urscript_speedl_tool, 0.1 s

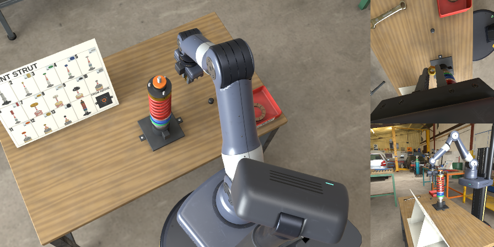R 58 1333 746, 0 100 1, 53 1 -85, 18. Base. Camera 1584, 3 92 39, 100 -4 0

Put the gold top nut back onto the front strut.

speedl(in_tool([-0.046, 0.000, -0.248, -0.02, 0.03, -1.12]), a=5)
rq_move(225)
set_base([0.000, 0.000, 0.00])
